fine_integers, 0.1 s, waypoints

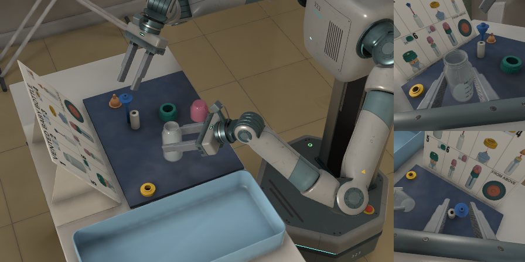R 755 -129 186, 57 21 -79, 34 -94 -1, 46. L 713 62 90, 61 -63 -47, -72 -70 0, 56. Base. Camera 1198 1148 1391, -32 -61 -73, -88 47 -1
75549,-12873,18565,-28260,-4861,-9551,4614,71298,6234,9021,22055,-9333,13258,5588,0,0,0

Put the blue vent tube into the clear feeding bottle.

76742,-13307,17399,-28759,-4565,-9033,4614,69835,4067,7675,21627,-9887,12980,4749,0,-33,1
